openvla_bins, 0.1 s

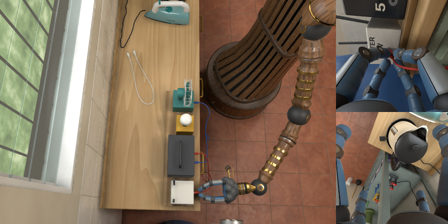R 103 -895 1564, -6 33 94, -95 -31 5, 195, tips 0 -110 179, 109 0 179, 0 109 179, -109 0 179. L 170 402 1472, -99 10 5, -1 -54 84, 15, tips 0 17 179, 17 0 179, 0 -17 180, -17 0 180. Base. Camera 1560, 1 -31 -95

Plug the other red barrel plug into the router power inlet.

128 128 128 128 128 128 255 128 128 128 128 128 128 128 128 128 128 128 128 128 128 127 128 129 130 6 128 128 127 128 128 127 128 128 127 128 128 127 128 128 128
